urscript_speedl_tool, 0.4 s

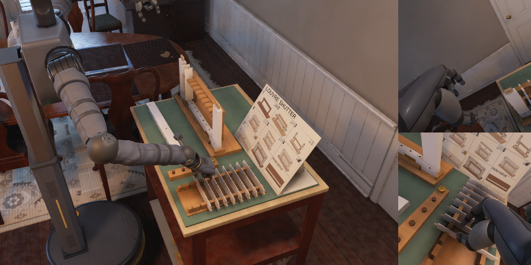R -8 1085 1082, -19 96 19, 89 9 44, 6, tips 15 32 124, 16 62 125, 7 43 74, -10 40 66, -22 39 60. L -237 698 1766, 31 94 15, -84 35 -41, 43, tips 15 -7 124, 15 -86 125, 6 -43 74, -10 -40 66, -22 -39 59. Base. Camera 1191, -1 63 78, 100 1 0

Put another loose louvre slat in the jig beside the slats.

speedl(in_tool([-0.034, -0.003, 0.038, -0.17, 0.19, 0.14]), a=5) # right
rq_move(239) # right
set_thumb([0.000, 0.000, 0.000]) # right
set_index([0.000, 0.000, 0.000]) # right
set_middle([0.000, 0.000, 0.000]) # right
set_ring([0.000, 0.000, 0.000]) # right
set_little([0.000, 0.000, 0.000]) # right
speedl(in_tool([0.000, 0.000, 0.000, 0.00, 0.00, 0.00]), a=5) # left
rq_move(140) # left
set_thumb([0.000, 0.000, 0.000]) # left
set_index([0.000, 0.000, 0.000]) # left
set_middle([0.000, 0.000, 0.000]) # left
set_ring([0.000, 0.000, 0.000]) # left
set_little([0.000, 0.000, 0.000]) # left
set_base([0.000, 0.000, 0.000])
